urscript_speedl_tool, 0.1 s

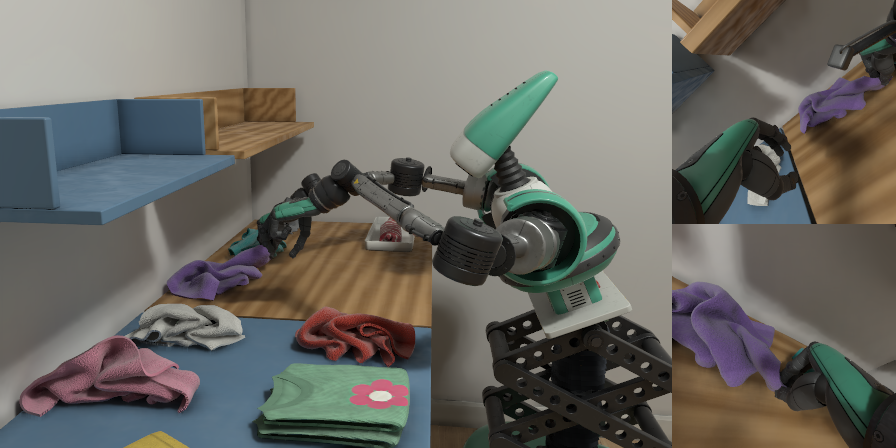R -180 458 1600, -15 99 7, -89 -17 43, 0, tips 13 38 125, 24 49 125, 6 49 125, -10 42 56, -22 41 51. L -116 371 1321, -25 97 6, 94 25 -22, 32, tips 15 -24 124, 24 -70 125, 6 -70 126, -10 -40 66, -21 -39 59. Base. Camera 511, 0 23 97, 100 0 0

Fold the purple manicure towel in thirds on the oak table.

speedl(in_tool([-0.071, -0.019, -0.026, -0.08, 0.06, -0.36]), a=5) # right
rq_move(255) # right
set_thumb([0.000, 0.000, 0.000]) # right
set_index([0.000, 0.000, 0.000]) # right
set_middle([0.000, 0.000, 0.000]) # right
set_ring([0.000, 0.000, 0.000]) # right
set_little([0.000, 0.000, 0.000]) # right
speedl(in_tool([0.000, 0.000, 0.000, 0.00, 0.00, 0.00]), a=5) # left
rq_move(170) # left
set_thumb([0.000, 0.000, 0.000]) # left
set_index([0.000, 0.000, 0.000]) # left
set_middle([0.000, 0.000, 0.000]) # left
set_ring([0.000, 0.000, 0.000]) # left
set_little([0.000, 0.000, 0.000]) # left
set_base([0.000, 0.000, 0.00])
